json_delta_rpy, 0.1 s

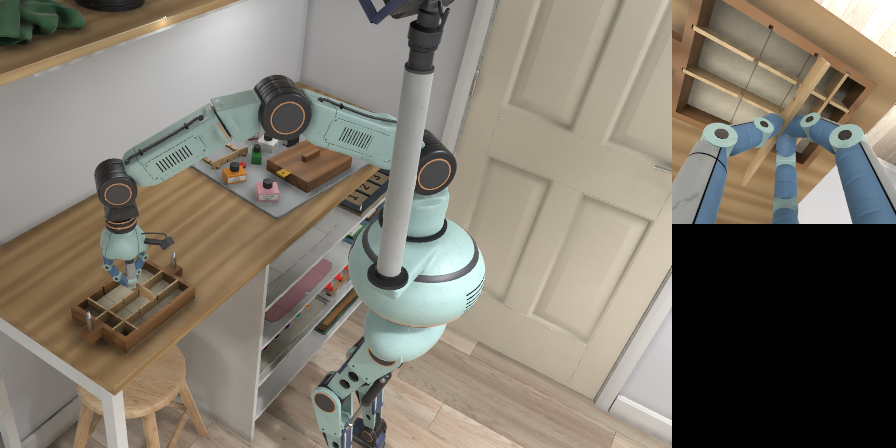R 383 523 109, -3 -3 -100, 0 100 -3, 0, tips 0 -9 146, 7 5 145, -4 5 146. Base. Camera -453 1226 1115, 37 -71 -60, -83 -54 13

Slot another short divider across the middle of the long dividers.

{"arm": {"position": {"x": 0.0, "y": 0.8, "z": -9.7}, "grip": 0.04}}
